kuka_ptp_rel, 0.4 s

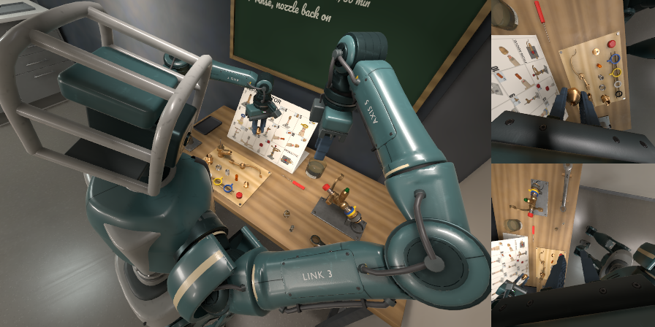R joints 142 37 -99 95 -46 109 -65, 358 -160 505, 1 0 -100, -80 -60 0, 28. L joints 112 36 -112 87 -72 83 121, 514 196 248, -1 1 -100, -96 26 1, 23. Torso joints 425. Base. Camera -25 -334 850, 46 50 -73, 78 -62 7

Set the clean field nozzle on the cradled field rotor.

R: PTP_REL {A1 -0.12, A2 0.27, A3 -0.06, A4 -0.01, A5 -0.14, A6 0.02, A7 -0.25}
L: PTP_REL {A1 -0.07, A2 -0.34, A3 0.00, A4 -0.29, A5 0.04, A6 0.06, A7 0.03}
L: GRIP(0.3)
SET_base({forward 3.7, left -3.7, turn_left -1.56})
